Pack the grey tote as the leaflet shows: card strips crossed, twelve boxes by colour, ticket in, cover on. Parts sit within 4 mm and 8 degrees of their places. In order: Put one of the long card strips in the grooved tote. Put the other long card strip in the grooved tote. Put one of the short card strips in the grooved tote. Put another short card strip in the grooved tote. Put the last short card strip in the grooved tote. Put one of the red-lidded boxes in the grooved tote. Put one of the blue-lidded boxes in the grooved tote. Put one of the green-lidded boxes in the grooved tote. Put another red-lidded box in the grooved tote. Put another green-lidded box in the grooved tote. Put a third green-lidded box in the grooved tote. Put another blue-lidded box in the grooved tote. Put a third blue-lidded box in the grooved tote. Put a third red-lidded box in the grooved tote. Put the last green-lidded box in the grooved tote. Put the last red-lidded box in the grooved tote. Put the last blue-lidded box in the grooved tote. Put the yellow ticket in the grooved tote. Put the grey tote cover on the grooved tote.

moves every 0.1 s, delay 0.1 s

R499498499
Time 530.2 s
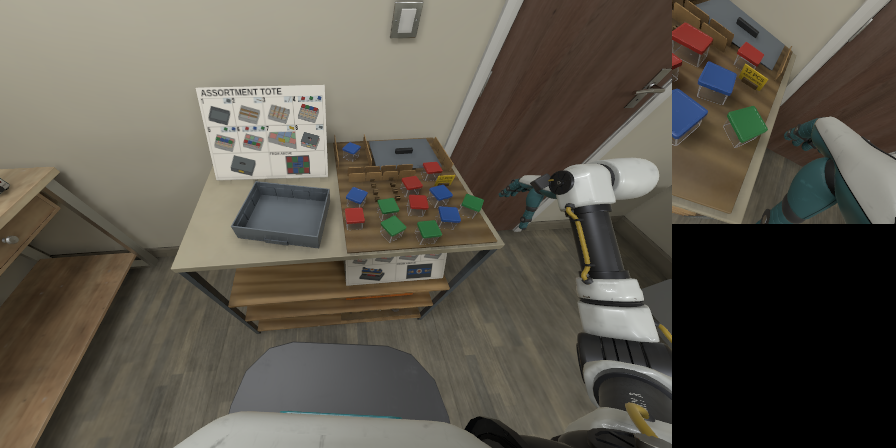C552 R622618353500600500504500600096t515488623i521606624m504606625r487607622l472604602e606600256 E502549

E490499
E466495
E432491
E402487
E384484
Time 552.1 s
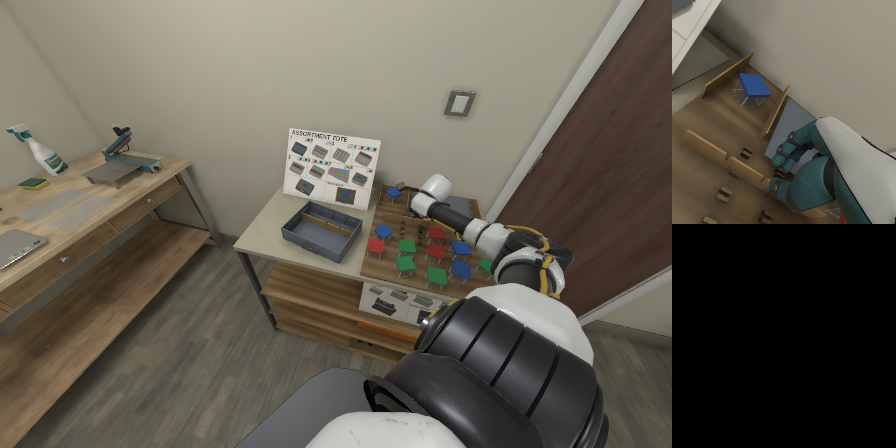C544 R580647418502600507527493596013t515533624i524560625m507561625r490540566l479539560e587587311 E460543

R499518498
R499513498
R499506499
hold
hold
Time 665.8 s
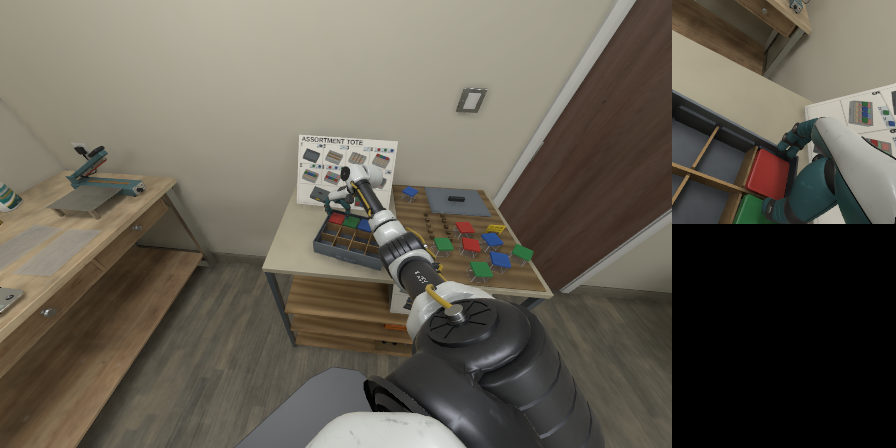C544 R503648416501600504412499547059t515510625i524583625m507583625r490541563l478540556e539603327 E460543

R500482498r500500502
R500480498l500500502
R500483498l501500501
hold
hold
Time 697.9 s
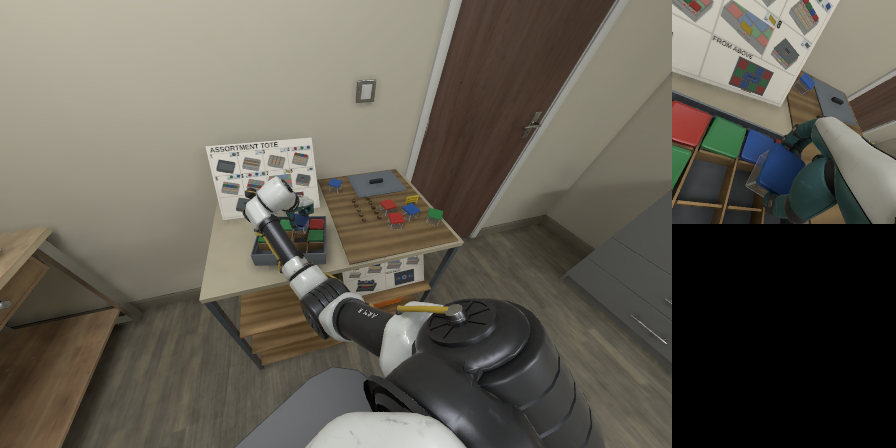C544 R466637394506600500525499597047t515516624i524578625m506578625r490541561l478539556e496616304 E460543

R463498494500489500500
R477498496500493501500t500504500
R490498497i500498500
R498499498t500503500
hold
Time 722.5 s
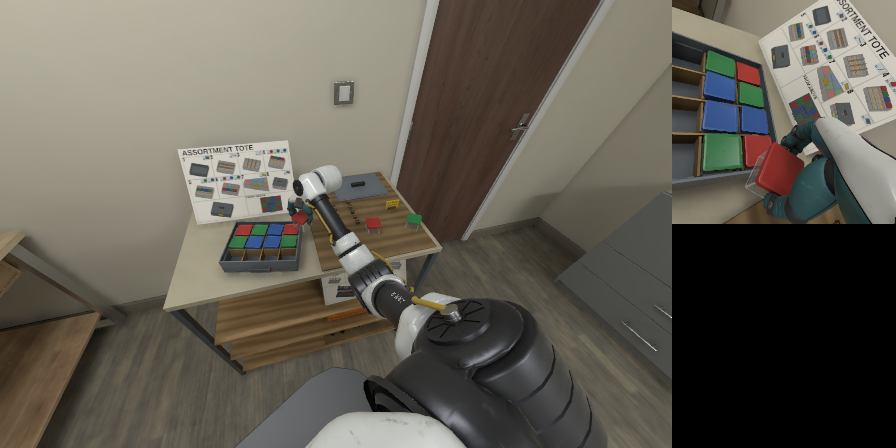C544 R468637397500600503416499555047t515516624i524577626m507578625r490541561l479540556e522615316 E460543

R451498473501488499500t500504500
R451498473500488500500t500504500
R452498474500488500500t500503500
R452498473501487500500i500498500m499500500r500500501
R452498473501487500500t501502500
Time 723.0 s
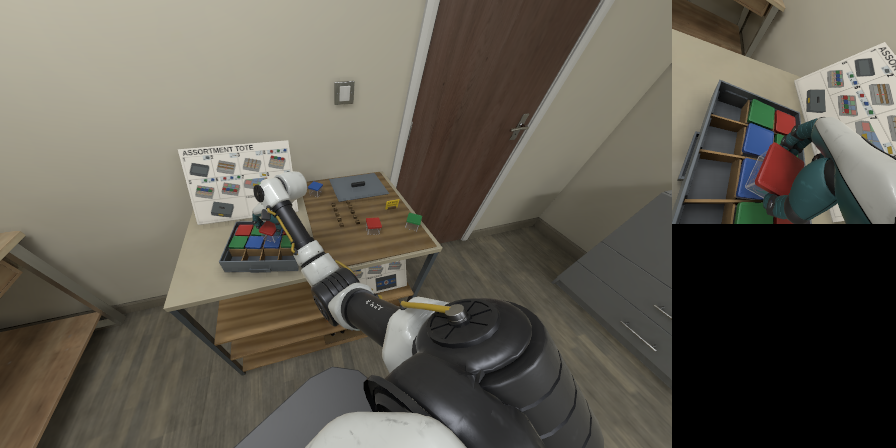C544 R442637383501600504406499535048t515515625i524577626m507578625r490541562l479540556e502614310 E460543

R452498473501488500500l500499501
R451498474501488500500r500499501
R456498476501489500500t500502500m501500500
R466498480500491500500r500500501l501500501
R479498487500495500500
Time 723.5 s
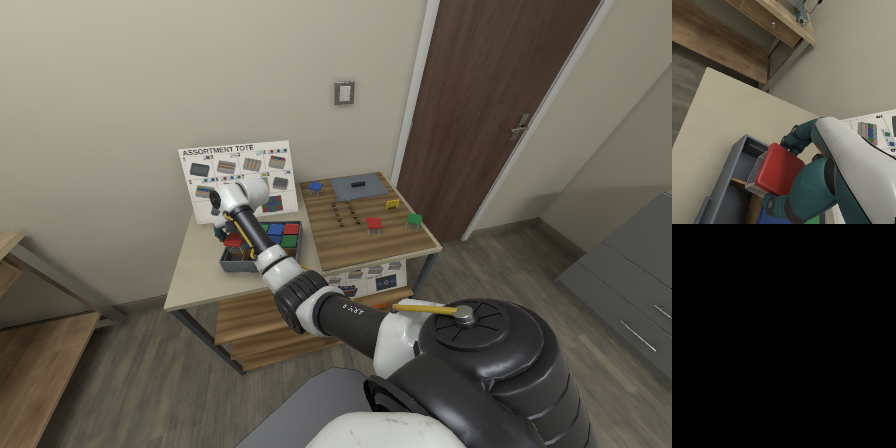C544 R418637371500600505401500513048t515515625i524577626m506578625r490540564l478539558e485608304 E460543

R491497494t500504500
Rt500505499l500500499
R501498499t500504499r500500499
Rt500502500
R500502500499500501500
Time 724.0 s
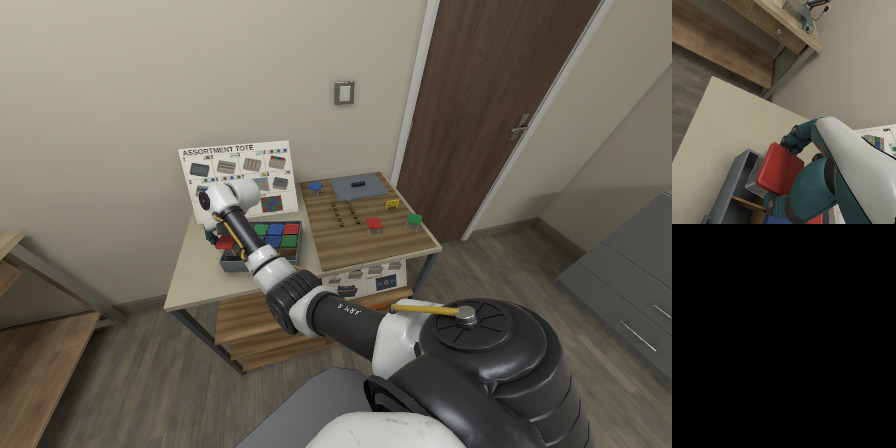C544 R414637369500600505401500511047t515516624i524577626m507578626r490541564l479539557e481605303 E460543

R501507502496501502500
R501512503495501502500
R501517502497501501500r500500501
R500519500t500502500l500500501
R500515498
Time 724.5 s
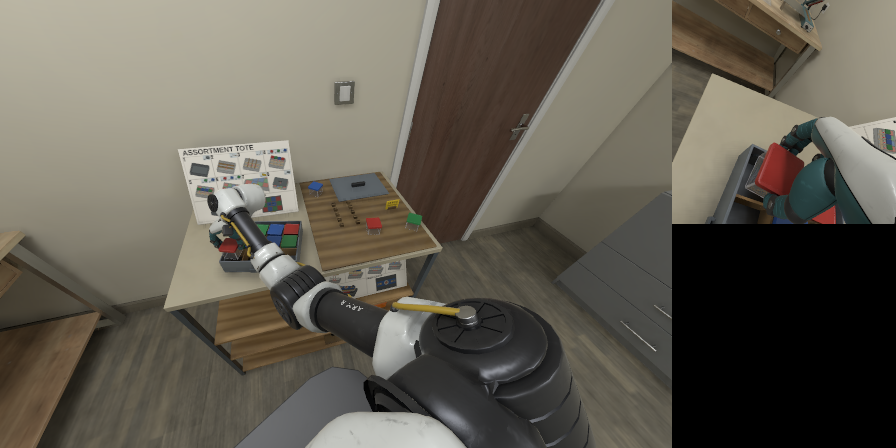C544 R414644370498600499401498512048t515515625i524577626m507578626r490540564l478539557e483605305 E460543

R500509497503500500500
R501504496505500499500
R501500496505500499500
hold
hold
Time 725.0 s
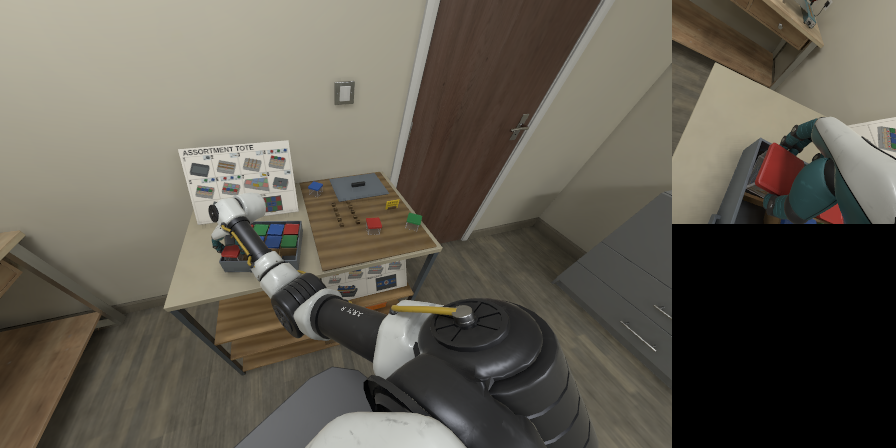C544 R414648370499600505401499512048t515515625i524577626m507578626r490540564l478539558e484608302 E460543

Rr500500501
hold
Rt500501500i500499500
Rt500501500i500499500r500500499
Rt500498500i500502500m500502500
Rt500495500i500505500m500505500
Rt500494500i500507500m500505500r500500501
Rt500496500l500500501
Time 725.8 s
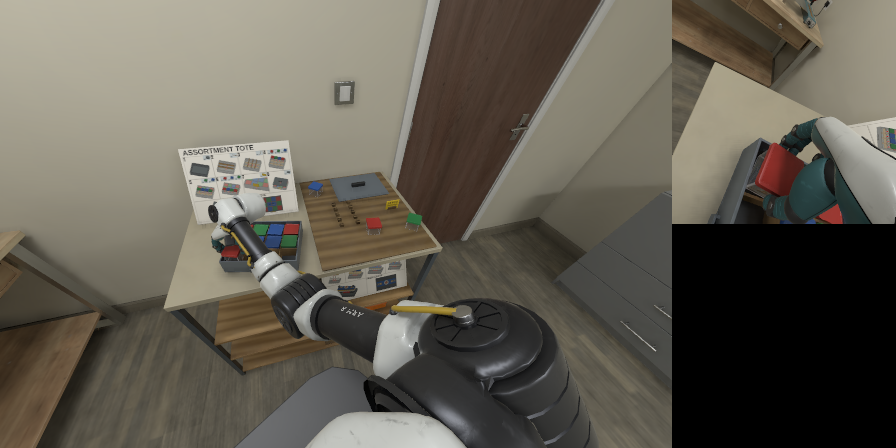C544 R414648370499600505401499512052t514513625i524579626m507580626r490540564l478539558e483608302 E460543

Rt501500500i500506500
R500499499i500501500r500500501l501500501
R500495499
R500488499i500499500
R500482498
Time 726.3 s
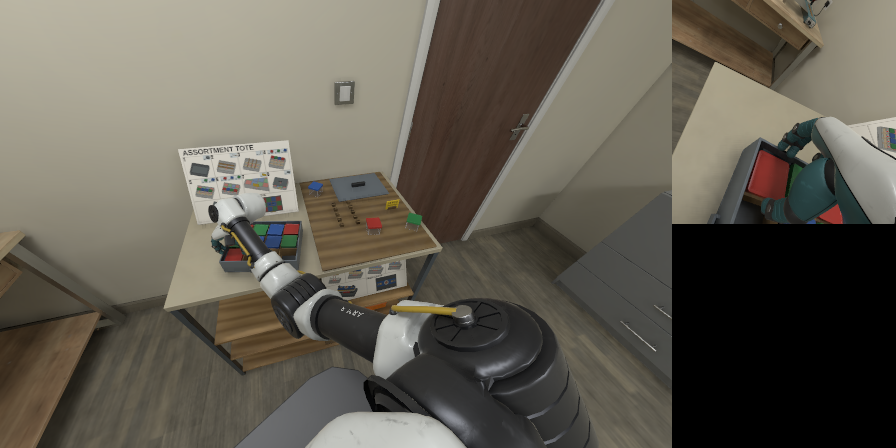C544 R415647370499600505401499512059t515510625i524584626m507583625r490540566l479539559e484608302 E460543

R500480498
R500483499
hold
hold
hold
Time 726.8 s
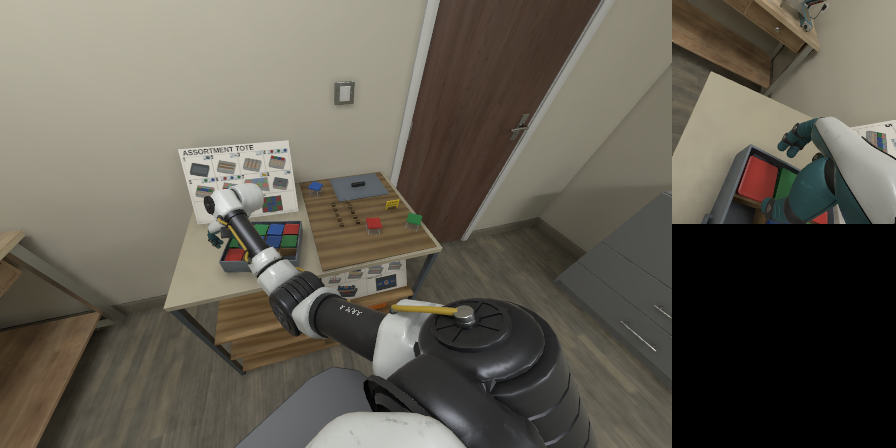C544 R415640370499600505401498512059t515510625i524584626m507583625r490540566l479539559e483607303 E460543

R500498498
R507498500500502500500t500496500i500504500m500504500
R519498504500506500500
R534498508500511500500
R546497511500515500500
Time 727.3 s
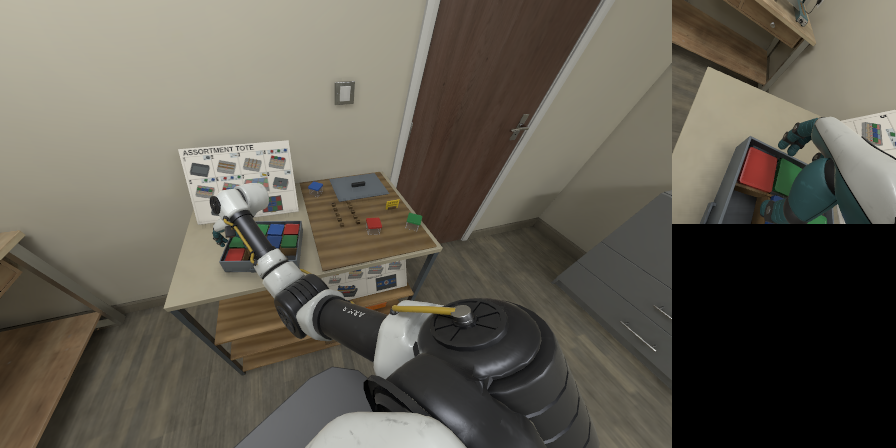C544 R420640371499600505402498517065t515507625i524587626m507587625r490540566l479539559e485609302 E460543

R554497514500517500500
R555497515499518500500
R555498514499518500500
R554498514499518500500
R554497514500517500500
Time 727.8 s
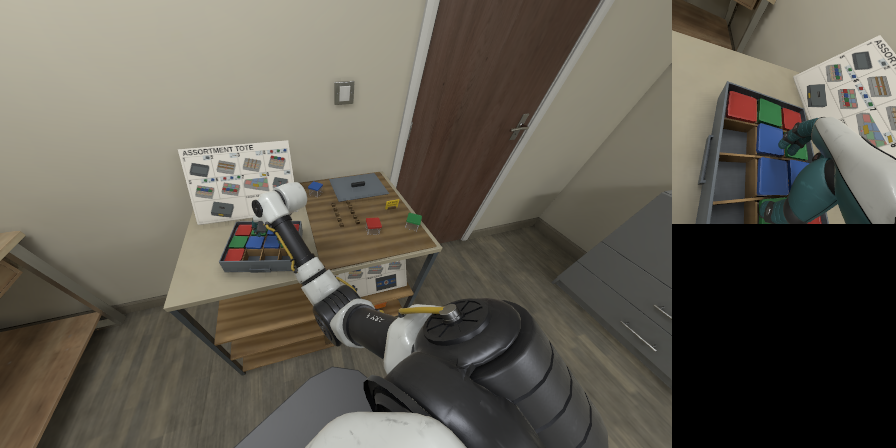C544 R448640379500600504412498548066t515507625i524588626m507587625r490540566l479539559e503620302 E460543

R555497514500517500500
R555497514500518500500
R555497514499518500500
R555497514499518500500
R554497514500517500500
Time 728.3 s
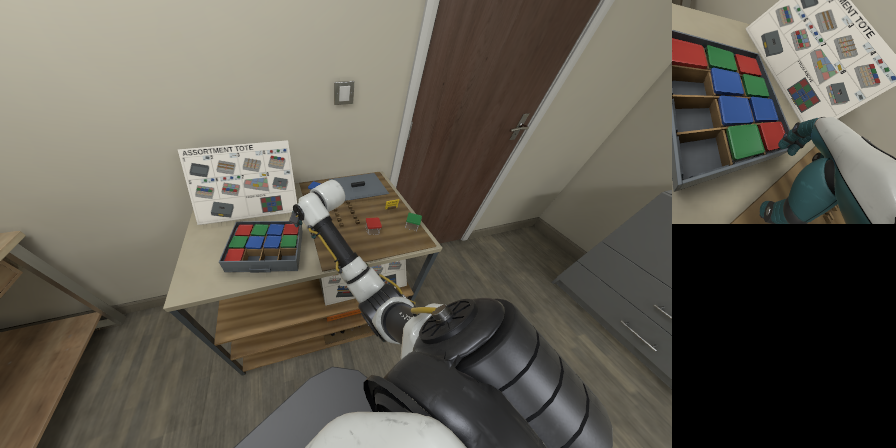C544 R477639387501600503432498574066t515507625i524588626m507587625r490540566l479539559e528624306 E460543

R554497515500517500500
R555497514500518500500
R555497514500518500500
R554497514500518500500
R555497515500518500500
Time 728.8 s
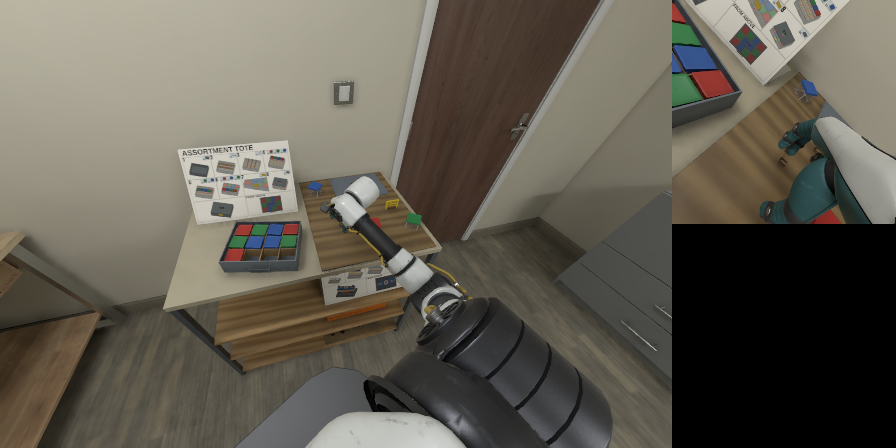C544 R506638395501600503459498591066t515507625i524588626m507587625r490540566l479539559e557617309 E460543

R555497515500518500500
R555497514499517500500
R554497514499517500500
R554497515500518500500
R554497515500518500500
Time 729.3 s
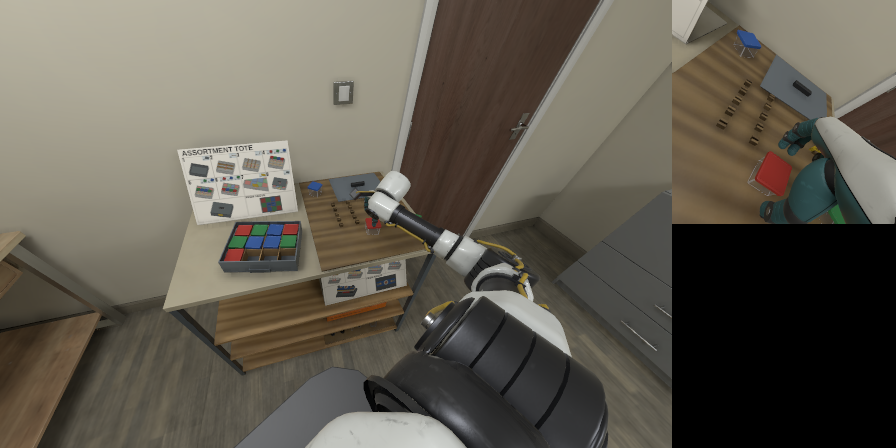C544 R535638403501600501491499600066t515507625i524588626m507587625r490540566l479539559e581598310 E460543

R555496514500518500500
R555496514500518500500
R554497514500518500500
R555497514500518500500
R549497512500516500500
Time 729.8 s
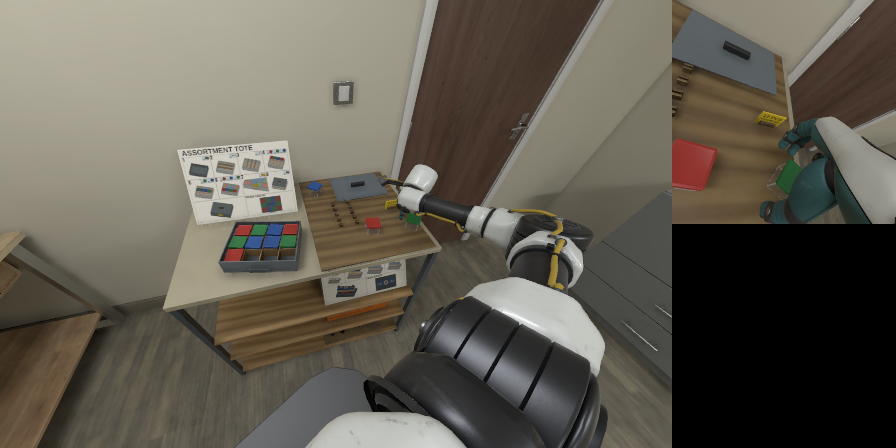C544 R565637412501600500524500597066t515507625i524588626m507587625r490540566l479539559e591576313 E460543

R539497509500513500500
R524498504500508500500
R510498500
hold
hold
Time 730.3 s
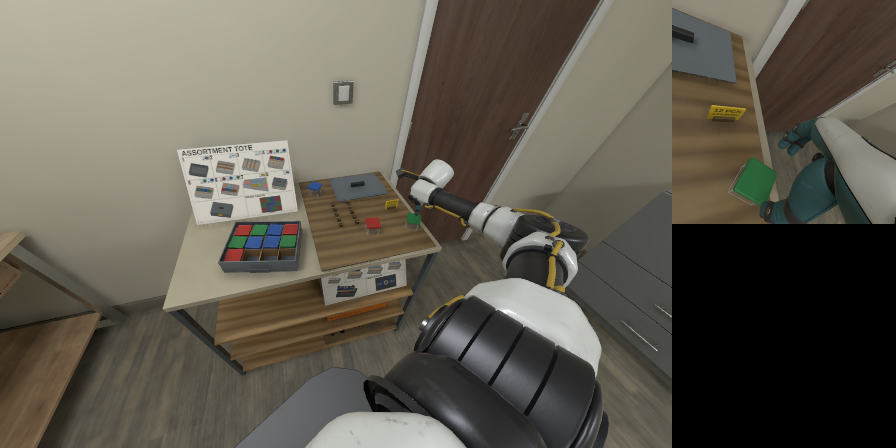C544 R579637416500600500539500592066t515507625i524588626m507587625r490540566l479539559e590577313 E460543

hold
R499498498
R499499498
R500506499
R500514499
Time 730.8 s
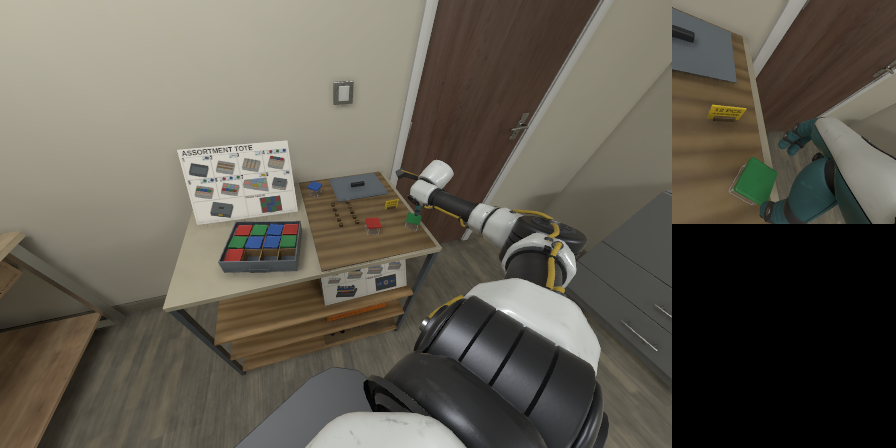C544 R579637416500600500539500592066t515507625i524588626m507587625r490540566l479539559e590578313 E460543

R498521499
R498523499500501500500
R498524498
R499522498500500500500
R500517498
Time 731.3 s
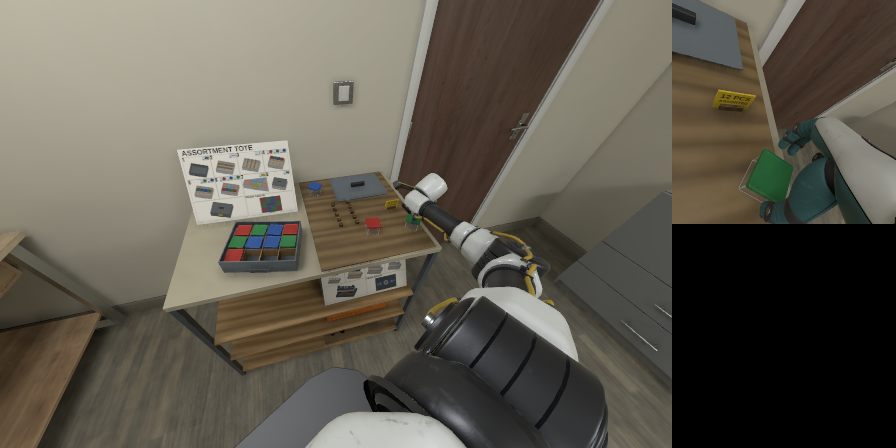C544 R579649416500600499539501592066t515507625i524588626m507587625r490540566l479539559e583592312 E460543

R500512499
R499506498
R499501499
hold
hold
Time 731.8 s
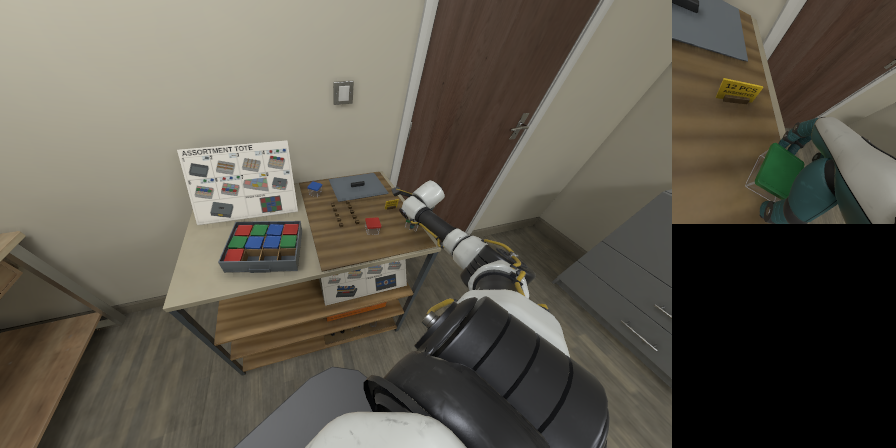C544 R579655416500600500539500592066t515507625i524588626m507587625r490540566l479539559e579597312 E460543

Rt500504500i500497500m500495500
Rt500510500i500491500
Ri500490500m500495500
Rt500503500i500497500m500495500
Rt500498500i500499500m500498500
Rt501511499i499493499m499495499r500500499l500500499
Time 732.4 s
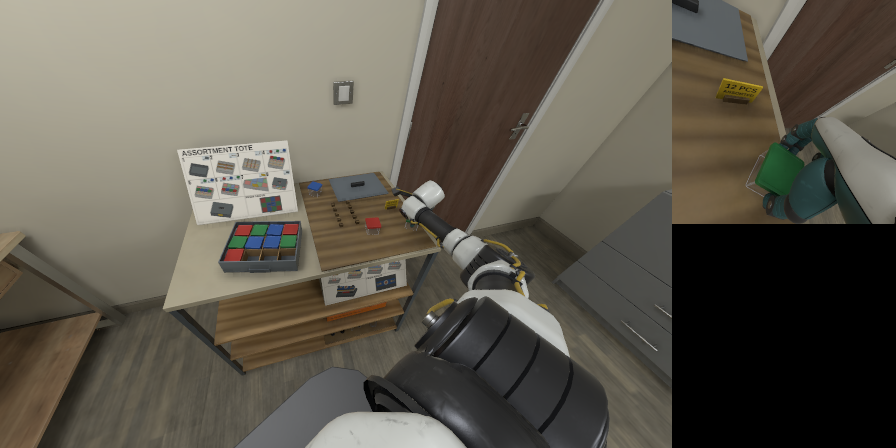C544 R579655416500600500539500592051t515515625i524579626m507581626r490540566l479539559e579597312 E460543

Rt502525495i498486498m499489497r500500497l500500497
Rt502532492i498483497m499485496
R499496498t501522495i499487498m500490498r500500497l501501497
R499486498t501516497i500488498m500491498r500500497
R499473498t500510498i500491499m500494499l501501498
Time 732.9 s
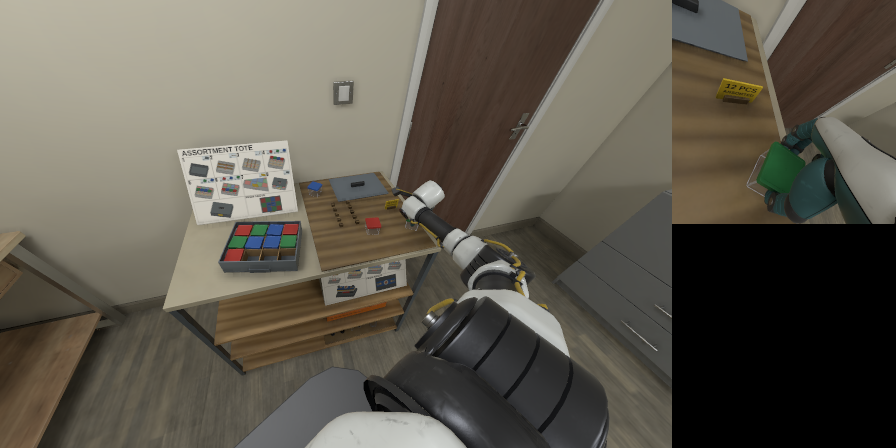C544 R579654416500600500539500592044t515519624i523578626m506578625r490540563l479539556e579597312 E460543

R498462498500499500500t500507499i499493499m500495499r500500497l500500498
R493459497500497500500t500506499i499494499m500497499l500500498
R477468494500492500500t501505500i500496500m500498500r500501498
R461482490500486500500t501504500m500499500l500501499
R453492487500482500500t501504500i500497500r499501501l500500501
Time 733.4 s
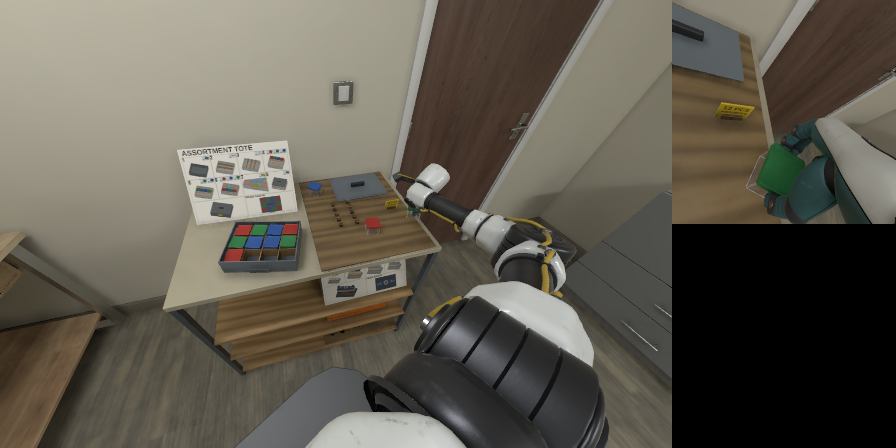C544 R575639415500600500534500594046t514516624i524577625m506577625r490541559l479540553e589581313 E460543

R452497487500481500500t501503500m500499500r500500502l500500502
R453498487500481500500r500500503l500499503
R452498487500481500500t500503500i499498500r500500503
R452498487500481500500t500503500l501499502
R451499487500481500500t500502500r500499502
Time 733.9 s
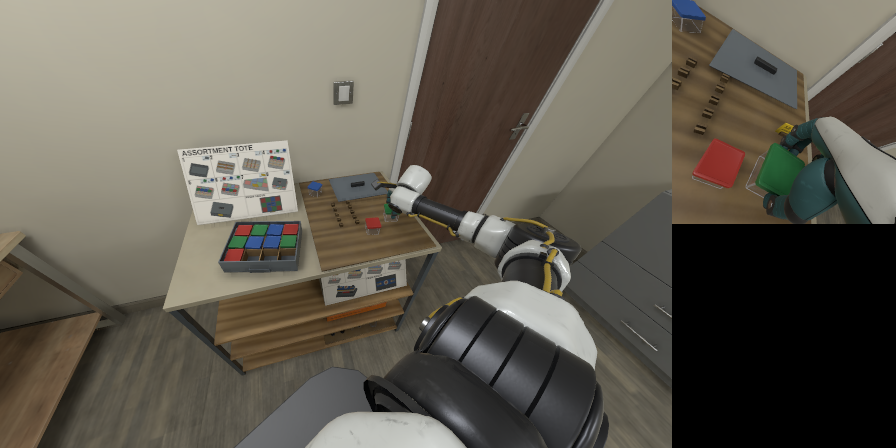C544 R550637409501600501501499600048t515515625i524577626m506578625r490541562l478540556e589583312 E460543

R452499487501482500500m501500500l500500502
R452499486501482500500m501500500
R452499485500481499500m499500500r500500501
R452499485500481499500m499500500
R452499485500481500500
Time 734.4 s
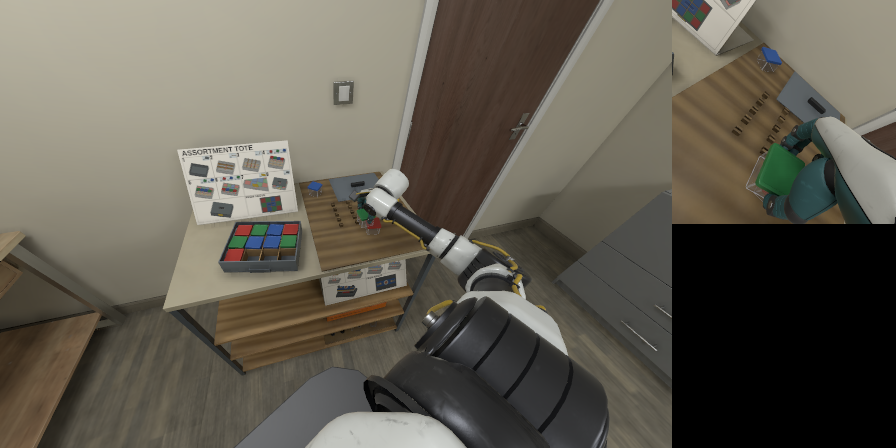C544 R525637402502600502467499594048t515515625i523577626m507578625r490540564l478539558e577601311 E460543

R452499485500482500500t500503500m500499500
R452498484500482500500
R452498483501481500500
R452498483501481500500
R453499483500482500500
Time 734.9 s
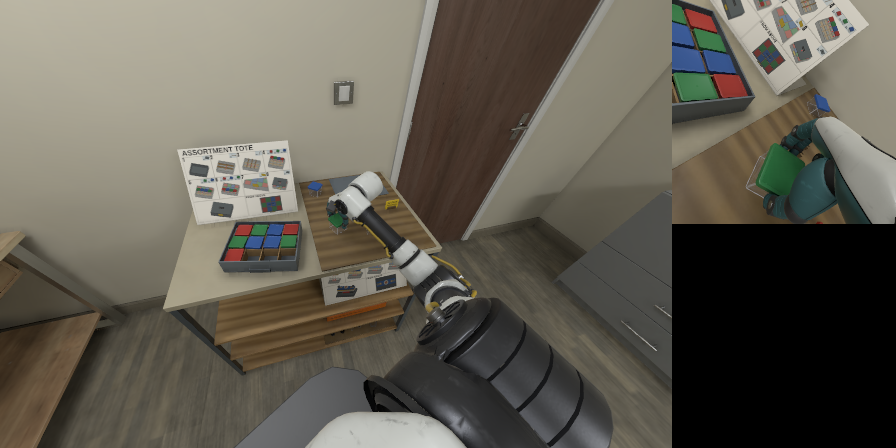C544 R500637394501600503437499578048t515515625i523577626m506578625r490540564l478539558e556615311 E460543

R453499481500482499500
R453499480501481499500
R453498480501481500500
R453498479500481500500
R453498478500482500500t501502500
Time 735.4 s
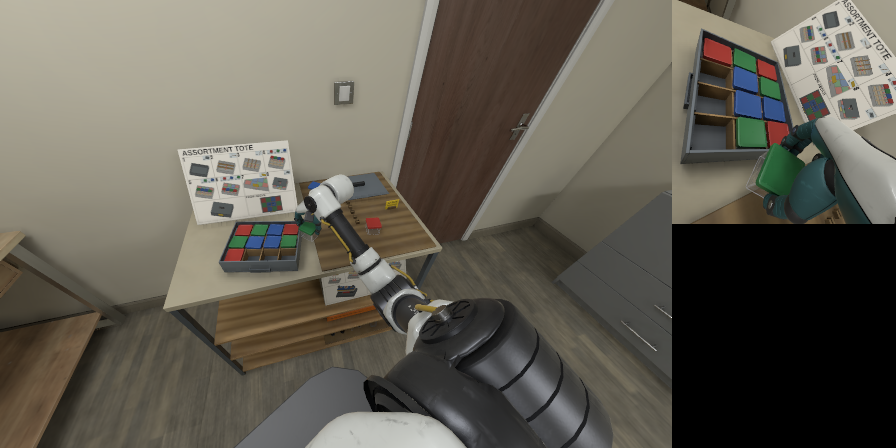C544 R475638385501600504415499552048t515515625i523577626m506578625r490540564l478539558e533622310 E460543

R453498477501482500500
R453498476501481500500
R456498476501482500500t500504499i500498499
R463498479500486500500t500505499i500497499
R473498484500490500500r500500499l501500499
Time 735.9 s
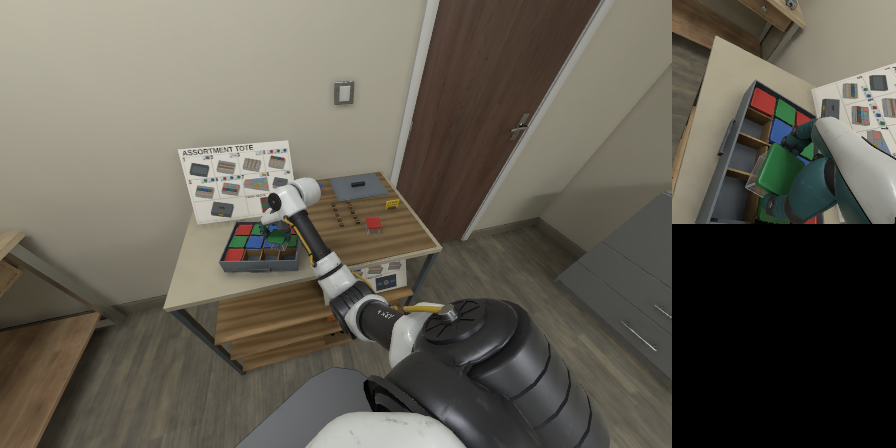C544 R451638374500600506402499520048t515515625i523577626m506578625r490540564l478539558e510621305 E460543

R486498491500494500500t500506500i500496500m500498500r500501498l501500498
R496498496t500507500r500500497
Rm500497499r500500497l500500498
Rt501505499m500498499r500501498l500501498
R500500499t501503499i500497499m500499499
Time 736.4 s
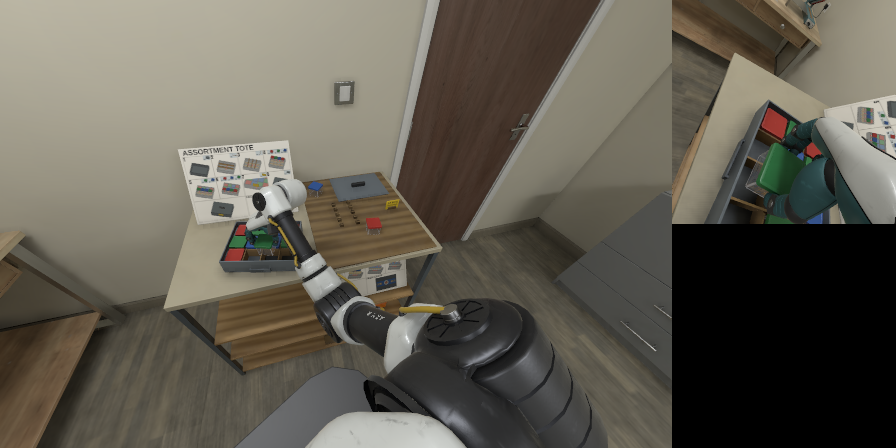C544 R444637370500600505401499510047t515516625i524577626m506578626r490540561l479539556e503620304 E460543

R500508500499501500500m500499500r500500501l500500501
R501517500498502501500t500503500i500498500
R501520500t500507500i500496500m500498500
R501519500t500508500i500495500m500497500r499501499l500500499
R500516499m500497499r499501498l500501498
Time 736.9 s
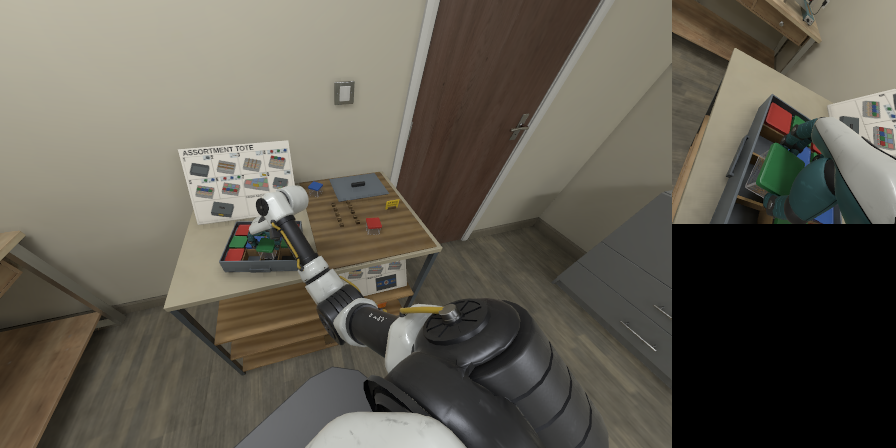C544 R444644370499600503401499512047t515516624i524577626m506578625r490541562l479540556e505621303 E460543

R500515498501500500500t501505499i499496499m500498499
R500511497504500499500t501504499i499497499
R501508496506500498500t501503500i500498500m500499500r500500501l501499501
hold
R500500498t501506500i500496500m500498500
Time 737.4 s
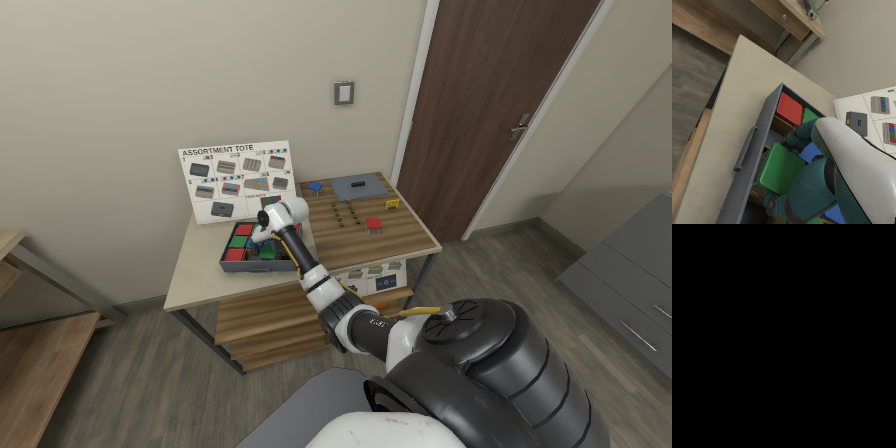C544 R444652370500600508401499512047t515516624i524577625m506577625r490542560l478541554e506623299 E460543

hold
Rt501504500
Rt500503500i500498500m500499500
Rt500501500i500499500
Rt500499500i500501500m500501500
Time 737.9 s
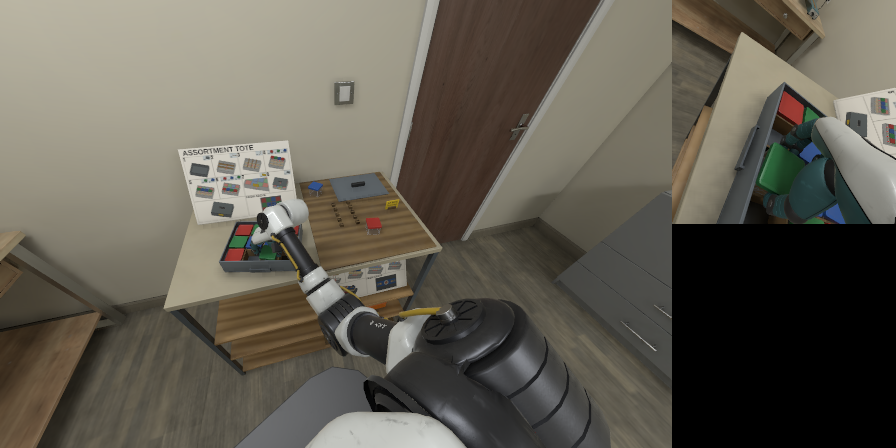C544 R444652370500600509401499512047t515516625i524577626m506578625r490541561l479540555e505624299 E460543

Rt500497500i500503500m500503500
Rt500495500i500506500m500506500
Ri499507500m500504500r500500502l500500502
R500499499i499507500
Ri499502500r500500502
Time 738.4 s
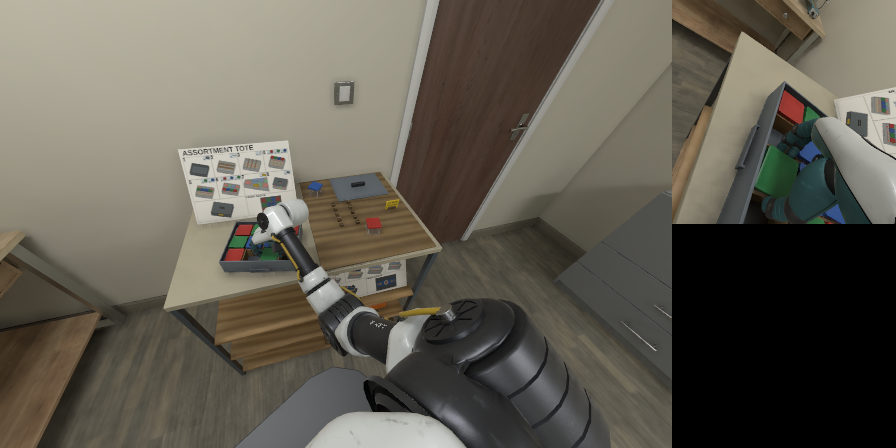C544 R444652370501600509401500512057t515511625i524582626m507583625r490541561l479540556e505624299 E460543

R500496498i500499500m500501500r500500502l500500502
R500487498r500500502
R500477499
R499471499r500499501
R499472499r500499501l501499501
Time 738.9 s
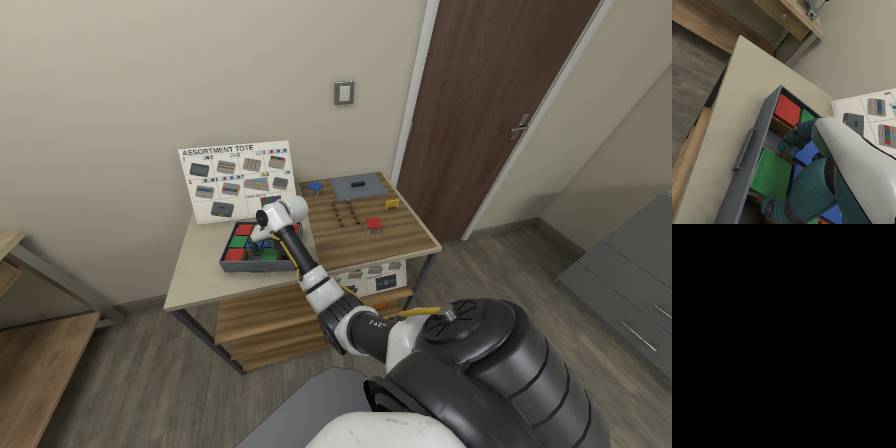C544 R444648370501600509401500512059t515510625i524584626m507584625r490541565l478540559e505623300 E460543

R500482498
R500491499r500500501
hold
hold
R510499503500504500500t500496500i500504500m500504500
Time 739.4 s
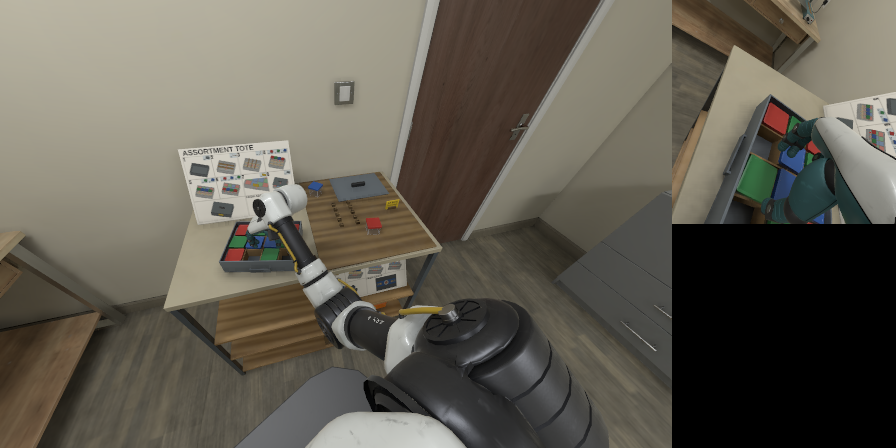C544 R444640370501600509401500512059t515510625i524583626m507584625r490540566l479539560e504621302 E460543

R521498507500509500500
R533497512500514501500
R540497516499517501500
R543497517499518501500
R544497518499518501500
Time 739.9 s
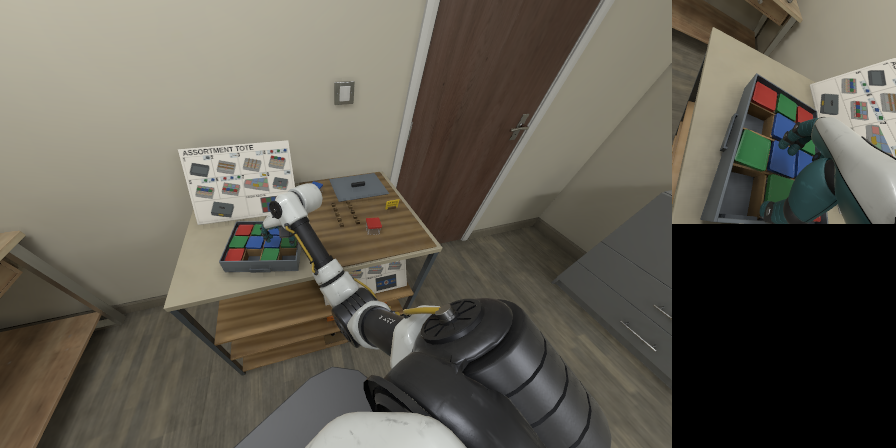C544 R457640375501600508405499530066t515506625i524587626m507587625r490540566l479539560e515624303 E460543

R543497517499518501500
R544497517499518501500
R543497517499518500500
R544496518500519500500
R543496518500518501500
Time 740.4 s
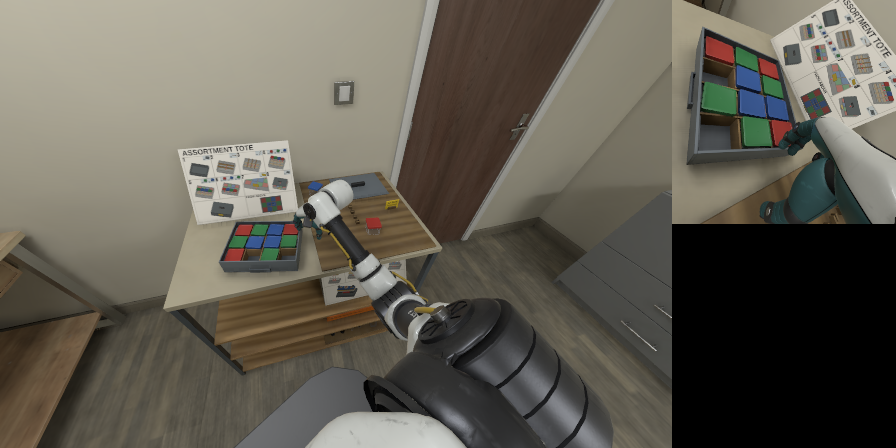C544 R480639385502600505420498560066t515506625i524587626m507587625r490540566l479539560e538623307 E460543

R544497517499518501500
R544497517499518501500
R544497517499519500500
R544497518500519500500
R544497518500518501500
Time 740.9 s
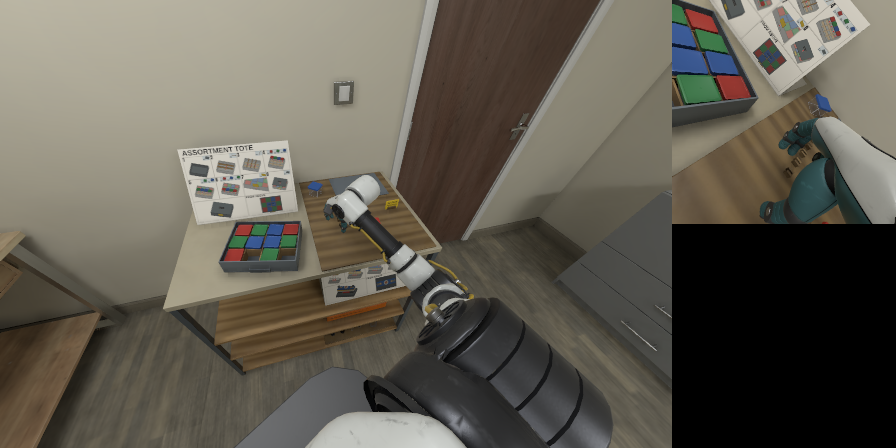C544 R503638395502600503444499583067t515506625i524587626m507587625r490540566l479539560e559615310 E460543

R543497517499518501500
R543496517499518500500
R543497517499518500500
R542497517500518501500
R534497514500514501500
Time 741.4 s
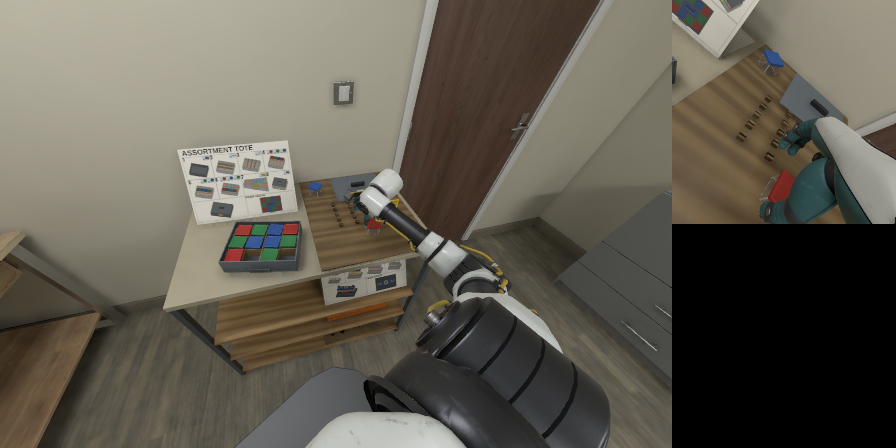C544 R527637405501600501475500597067t515506625i524587626m507587625r490540566l479539560e574603312 E460543

R524497510500510500500
R513497504500506499500
hold
hold
R499499499
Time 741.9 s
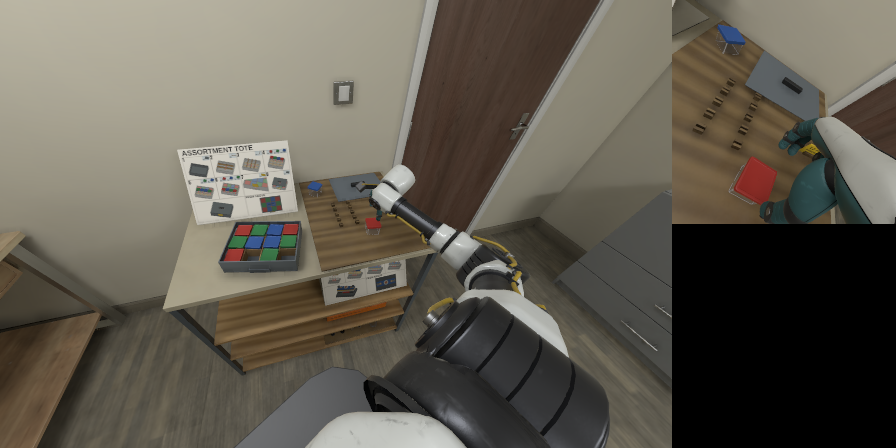C544 R538637409500600500491500600067t515506625i524587626m507587625r490540566l479539560e578598313 E460543

R499500500
R499507500
R498515499
R498521499499499500500
R499524499
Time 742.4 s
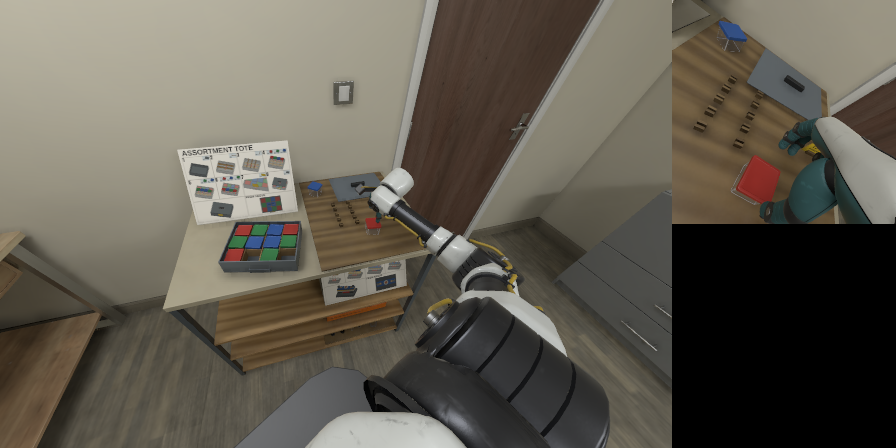C544 R537641409500600500491500600067t515506625i524587626m507587625r490540566l479539560e576601312 E460543

R499523499
R499521499
R499517499
R499513499
R500506499
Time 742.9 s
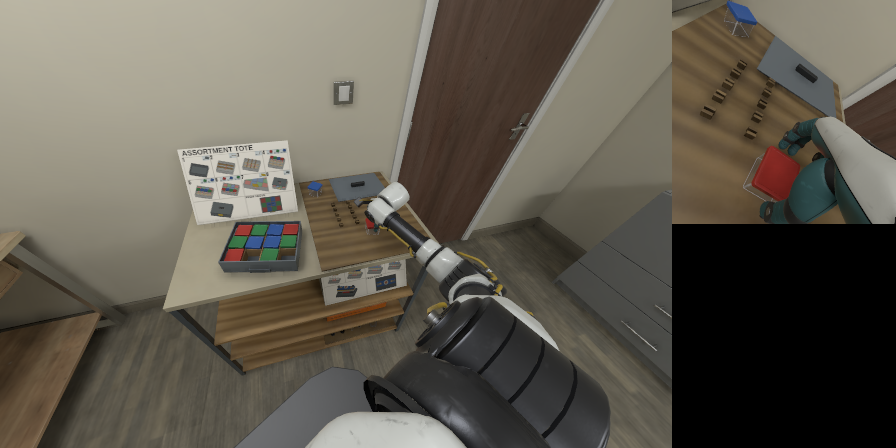C544 R537653410500600499491501600067t515506625i524587626m507587625r490540566l479539560e570608310 E460543

hold
hold
hold
Rt500510500i500490500m500490500
Rt500509500i500496500m500495500r500500499l500500499
Rt500502500i500498500m500497500r500499500l500501500
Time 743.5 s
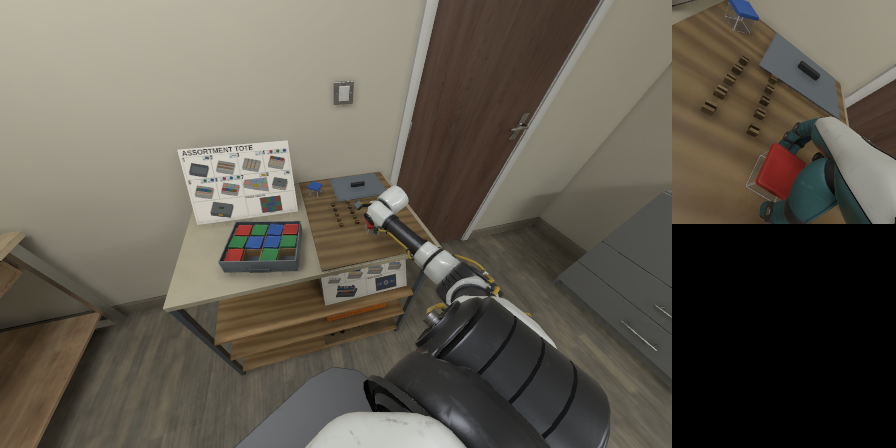C544 R537655410500600499491501600062t515508625i524585626m507585625r490540566l479539560e569609310 E460543

Rt500503500i500496500m500496500r500499500
Rt500509499i499494500m500494499r500500499l500500499
Rt502526495i499487498m499488497r500500497l500500498
Rt500501500i500498500m500499500r500501500l500499500
Rt500506499i500496499m500495499r500501499l501500499
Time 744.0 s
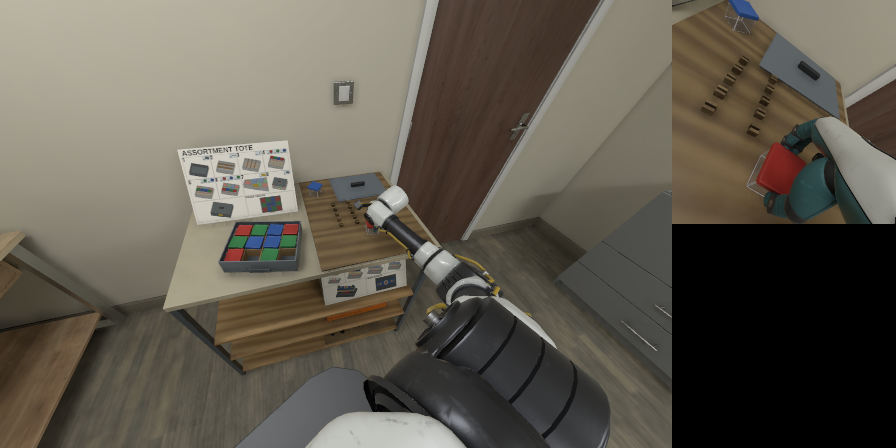C544 R537655410500600499491501600045t515518624i523578626m506578625r490540565l478539558e570609310 E460543

R499491499t500510498i500493499m500494499r500500497l501501497
R499479499t501509499i500495499m500495499r500500497l501501497
R498467498t501508499r500500497l501500498
R496458497500498500500t501505500m500496500r500500497l500500498
R487462492501494500500t500504500i500497500m500497500l500500498
